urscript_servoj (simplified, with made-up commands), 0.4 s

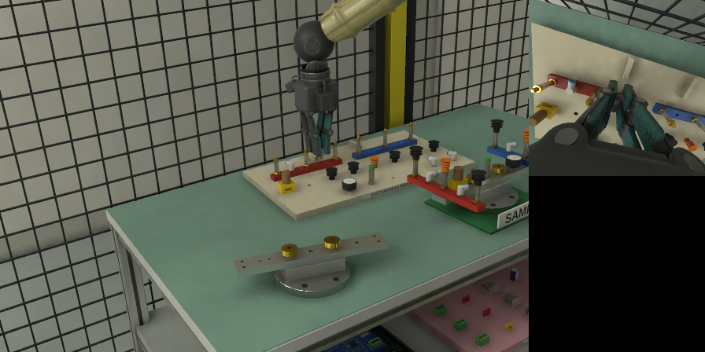R joints 112 16 31 67 -43 -57 56, 938 -186 63, -1 0 -100, -51 -86 0, 10. Torso joints 642. Base. Camera 298 936 570, 53 -75 -41, -83 -55 -7
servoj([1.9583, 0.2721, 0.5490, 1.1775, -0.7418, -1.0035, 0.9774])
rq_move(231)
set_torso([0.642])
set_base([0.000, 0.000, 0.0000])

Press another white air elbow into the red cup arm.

servoj([1.9528, 0.2712, 0.5459, 1.1777, -0.7429, -0.9946, 0.9776])
rq_move(255)
set_base([0.000, 0.000, 0.0002])
